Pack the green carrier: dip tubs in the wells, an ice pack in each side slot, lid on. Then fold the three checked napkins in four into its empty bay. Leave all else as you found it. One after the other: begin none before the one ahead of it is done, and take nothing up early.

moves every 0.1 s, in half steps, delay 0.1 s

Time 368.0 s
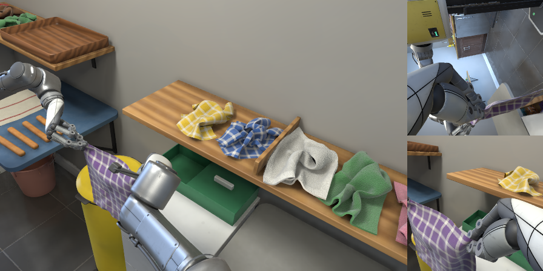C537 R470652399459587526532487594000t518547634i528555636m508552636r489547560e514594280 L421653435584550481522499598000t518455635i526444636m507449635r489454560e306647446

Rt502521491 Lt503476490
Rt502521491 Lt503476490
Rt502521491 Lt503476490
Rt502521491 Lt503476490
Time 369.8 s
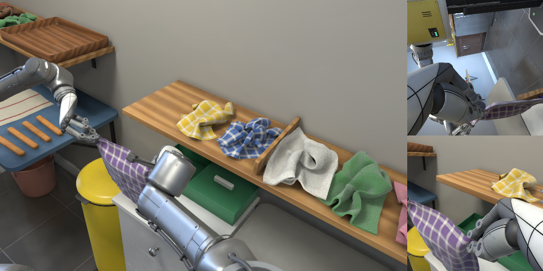C537 R478653408459587525532488594000t518547634i528555636m508552636r489547560e522594289 L429653444584550481522500598000t518455635i526444636m507449635r489454560e314647455

Rt502522491 Lt503476490
Rt502522491 Lt503476490
Rt502522491 Lt503476490
Rt502522491 Lt503476490
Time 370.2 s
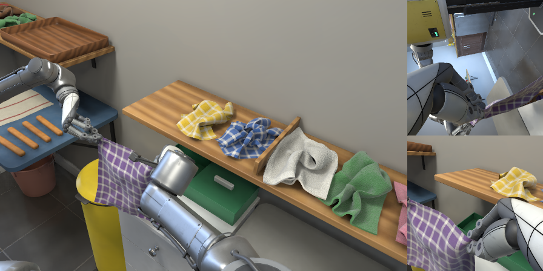C537 R478652408459587526532487594000t518547634i528555636m508551635r489547560e522594289 L429653443584550481522499598000t518455635i526444636m507449635r489454560e314647455

Rt502522491 Lt503476490
Rt502522491 Lt503476490
Rt502521491 Lt503476490
Rt502521491 Lt503476490
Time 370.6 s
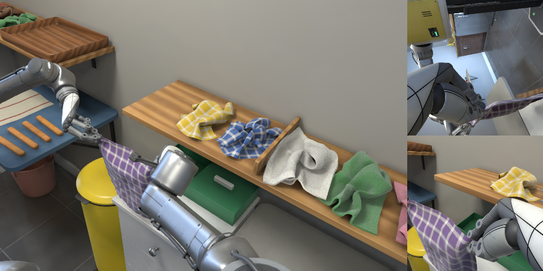C537 R478652408459587526532487594000t518547634i528555636m508552635r489547560e522594289 L429653444584550481522500598000t518455635i526444636m507449635r489454560e314647455

Rt502521491 Lt503476490
Rt502521491 Lt503476490
Rt502522491 Lt503476490
Rt502522491 Lt503476490
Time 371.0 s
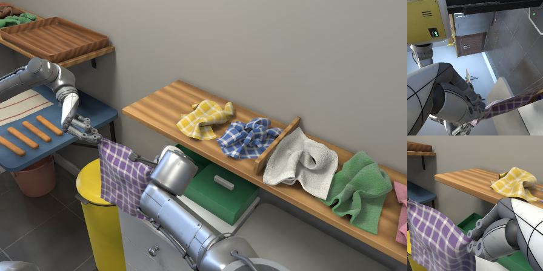C537 R478652408459587526532487594000t518547634i528555636m508552635r489547560e522594289 L429653444584550481522499598000t518455635i526444636m507449635r489454560e314647455

Rt502522491 Lt503476490
Rt502522491 Lt503476490
Rt502522491 Lt503476490
Rt502522491 Lt503476490
